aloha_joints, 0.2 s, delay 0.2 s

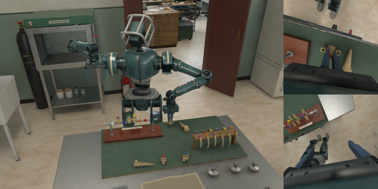R joints 0 119 32 123 -48 98 -136, 289 -300 415, 0 0 -100, 0 -100 0, 110. L joints 72 60 -98 125 69 -76 -99, 334 223 69, -1 -1 -100, -22 98 0, 9. Torso joints 496. Base. Camera 1748 76 1079, -87 -4 -49, -2 100 -3
[1.259, 1.046, -1.716, 2.190, 1.201, -1.329, -1.723, 0.08, 0.001, 2.069, 0.564, 2.146, -0.846, 1.705, -2.367, 1.00, 0.496, 0.000, 0.000, 0.000]

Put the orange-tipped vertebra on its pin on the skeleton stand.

[1.438, 1.012, -1.575, 2.253, 1.448, -1.525, -1.571, 0.00, 0.001, 2.069, 0.564, 2.145, -0.846, 1.706, -2.368, 1.00, 0.496, 0.000, 0.000, 0.000]
